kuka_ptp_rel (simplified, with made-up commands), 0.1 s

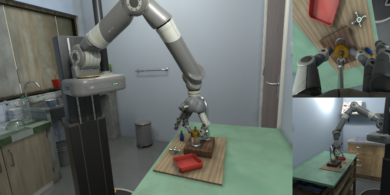R joints -16 56 30 104 -58 39 -109, 468 338 120, 0 1 -100, -100 9 0, 49, tips 0 -37 176, 30 103 173, 0 34 178, -30 103 172. Torso joints 893. Base. Camera 980 -363 473, -77 61 -20, 63 77 -8

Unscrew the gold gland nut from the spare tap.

PTP_REL {A1 -1.51, A2 -0.65, A3 -1.89, A4 0.04, A5 2.82, A6 -1.07, A7 10.53}
GRIP(49.8)
SET_index({index_x 0.0, index_y 4.0, index_z -2.6})
SET_ring({ring_x 0.0, ring_y 3.9, ring_z -3.2})
